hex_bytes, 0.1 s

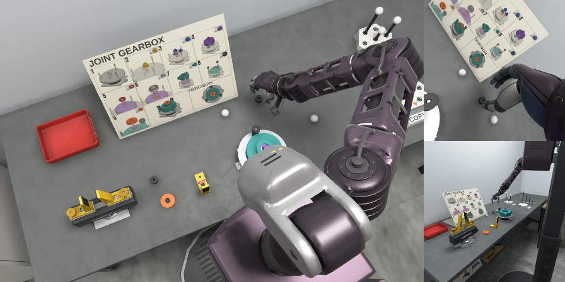R 146 1074 511, 0 100 -1, -68 0 74, 38, tips 13 14 105, 20 64 105, 5 64 105, -8 34 55, -18 33 50. Base. Camera 1207, 0 95 32, 100 0 0

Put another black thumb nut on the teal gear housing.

79386789E8067F88ED88C800800800800800800800800800800800800800800800800800800
